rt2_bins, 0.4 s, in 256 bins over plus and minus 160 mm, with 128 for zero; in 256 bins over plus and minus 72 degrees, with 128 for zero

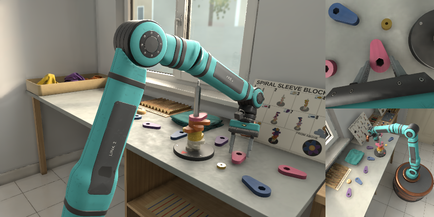R 669 -144 29, -40 -14 -90, -34 94 1, 55. Base. Camera -186 -596 467, 66 70 -28, 73 -68 3

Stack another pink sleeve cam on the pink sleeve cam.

0 125 146 203 128 128 79 142 128 128 128
